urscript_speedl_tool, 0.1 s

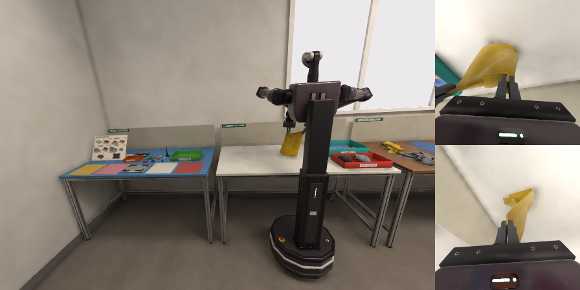R 820 431 1673, -28 79 55, -32 46 -83, 3. L 677 427 1686, 8 93 35, -93 -6 38, 5. Base. Camera 1512, -2 29 96, 100 6 0

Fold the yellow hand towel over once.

speedl(in_tool([0.061, 0.142, 0.040, -0.16, -0.16, 0.12]), a=5) # right
rq_move(255) # right
speedl(in_tool([0.128, -0.041, 0.071, 0.03, 0.23, 0.14]), a=5) # left
rq_move(254) # left
set_base([0.000, 0.000, 0.00])
